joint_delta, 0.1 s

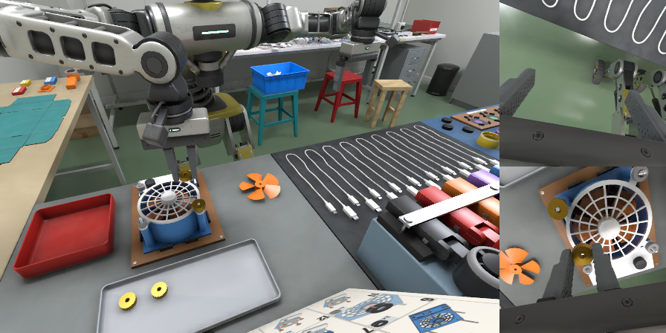R joints 109 49 -110 113 -80 81 -103, 404 -196 930, -1 0 -100, -27 -96 0, 24. L joints 124 100 -107 132 -83 106 -146, 266 381 972, 0 0 -100, 0 -100 0, 110. Torso joints 368. Base. Camera 789 -259 1223, -70 38 -60, 47 88 0

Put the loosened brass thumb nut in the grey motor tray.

R495471481386513492696477 L500500500500501501500500 B500500500
